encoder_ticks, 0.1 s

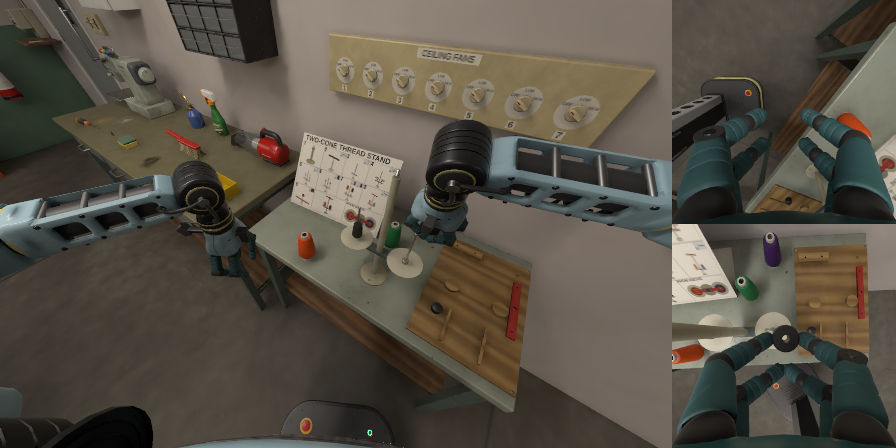R joints 103 45 -92 120 -99 98 16, 456 -166 321, 31 -20 -93, -54 -84 0, 22, tips 19 -17 131, 19 21 131, -19 7 127, -19 -6 127. L joints 92 68 -95 122 -91 87 54, 402 252 228, 0 1 -100, 100 0 0, 34, tips 19 25 131, 19 -25 131, -19 -25 131, -19 25 131. Torso joints 703. Base. Camera 132 7 674, 68 5 -73, 8 -100 0
3224,2557,1003,3409,922,3164,2227,22,19,-17,131,19,21,131,-19,7,127,-19,-6,127,3098,2821,966,3438,1012,3042,2664,34,19,25,131,19,-25,131,-19,-25,131,-19,25,131,703,0,0,2048

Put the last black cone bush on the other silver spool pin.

3201,2514,989,3354,893,3135,2197,7,19,-6,126,19,2,125,-19,3,125,-19,-2,125,3098,2820,966,3437,1013,3042,2663,34,19,25,131,19,-25,131,-19,-25,131,-19,25,131,703,0,0,2048
